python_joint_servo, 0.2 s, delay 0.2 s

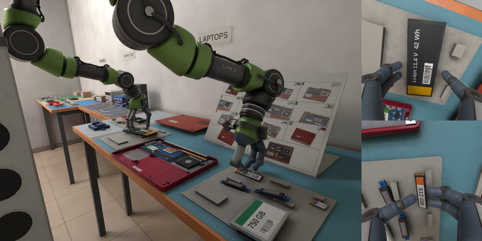R joints 17 4 67 -12 -108 -18, 380 -335 818, 3 0 -100, 100 1 3, 19, tips 0 -18 129, 12 18 131, -12 18 131. L joints 2 -20 95 -9 -37 -165, 372 239 843, -2 -1 -100, 98 19 -2, 79, tips 0 49 146, 12 -47 147, -12 -48 147. Torso joints 816. Base. Camera -71 -600 1089, 62 75 -24, 76 -65 -5
right.servo_j([0.303, 0.075, 1.176, -0.203, -1.884, -0.313])
right.gripper.move(0.019)
right.move_thumb(0.000, -0.018, 0.129)
right.move_index(0.012, 0.018, 0.131)
right.move_middle(-0.012, 0.018, 0.131)
left.servo_j([0.031, -0.355, 1.663, -0.161, -0.642, -2.885])
left.gripper.move(0.079)
left.move_thumb(0.000, 0.049, 0.146)
left.move_index(0.012, -0.047, 0.147)
left.move_middle(-0.012, -0.048, 0.147)
torso.move(0.816)
base.move(0.000, 0.000, 0.000)

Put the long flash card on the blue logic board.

right.servo_j([0.311, 0.056, 1.171, -0.206, -1.858, -0.316])
right.move_index(0.012, 0.018, 0.130)
right.move_middle(-0.012, 0.018, 0.130)
left.gripper.move(0.080)
left.move_index(0.012, -0.048, 0.147)
